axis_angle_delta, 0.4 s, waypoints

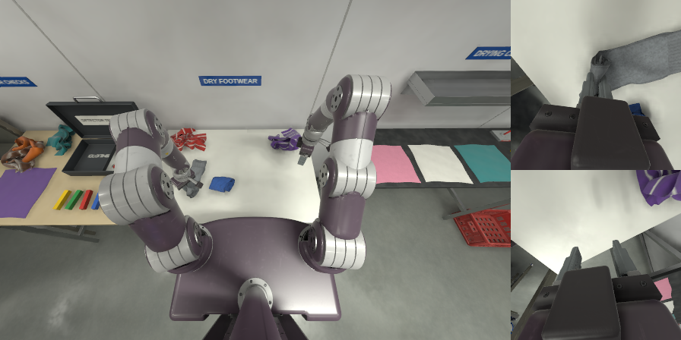R 471 -226 1013, 1 0 -100, 94 -35 1, 60. L 360 347 915, 2 23 -97, 79 -60 -13, 11. Base. Head 0 60. Camera 10 1 1690, 50 0 -87, 0 -100 0

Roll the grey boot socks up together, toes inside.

right position: 0.0 0.0 0.0; rotation: 0.95 0.31 -0.03 0.1
left position: 1.4 -0.8 0.2; rotation: 0.55 0.75 0.37 14.3; gripper: 0.6
base: 0.0 0.0 0.0
